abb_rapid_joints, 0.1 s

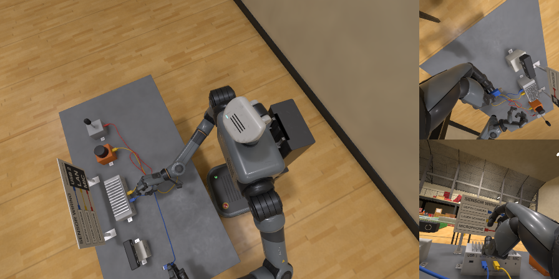R joints -1 20 -38 95 -98 -29 139, 559 -15 164, 77 40 -49, 61 -22 76, 12, tips 17 26 108, 26 65 109, 6 44 75, -13 40 67. L joints -4 52 20 115 94 -95 122, 479 330 263, 26 -94 -21, 1 -21 98, 3, tips 17 -36 124, 24 -56 125, 6 -54 125, -14 -43 56. Torso joints 709. Base. Camera 244 238 1287, -8 -35 -93, -95 31 -4
T_ROB_R: MoveAbsJ [-1.1,19.6,-37.6,94.9,-98.0,-28.7,138.5], vmax, fine, tool0;
T_ROB_R: g_MoveTo 11.7;
T_ROB_R: Set_thumb [17.1,26.4,107.7];
T_ROB_R: Set_index [25.6,65.2,108.6];
T_ROB_R: Set_middle [5.6,43.9,75.2];
T_ROB_R: Set_ring [-13.1,40.2,66.6];
T_ROB_L: MoveAbsJ [-4.3,51.5,20.3,115.3,94.5,-95.0,121.9], vmax, fine, tool0;
T_ROB_L: g_MoveTo 3.0;
T_ROB_L: Set_thumb [16.8,-35.8,123.9];
T_ROB_L: Set_index [24.3,-56.2,125.4];
T_ROB_L: Set_middle [5.6,-54.4,125.2];
T_ROB_L: Set_ring [-13.6,-42.7,56.1];
Set_torso [709.4];
Set_base [0.0,0.0,0.0];

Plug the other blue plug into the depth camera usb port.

T_ROB_R: Set_thumb [17.0,26.5,107.6];
T_ROB_R: Set_index [25.7,65.2,108.7];
T_ROB_R: Set_middle [5.6,43.8,74.6];
T_ROB_R: Set_ring [-13.3,40.1,66.2];
T_ROB_L: g_MoveTo 0.0;
T_ROB_L: Set_thumb [18.8,-53.4,117.6];
T_ROB_L: Set_index [23.3,-46.4,122.0];
T_ROB_L: Set_middle [5.6,-45.5,121.0];
T_ROB_L: Set_ring [-13.4,-42.6,56.4];
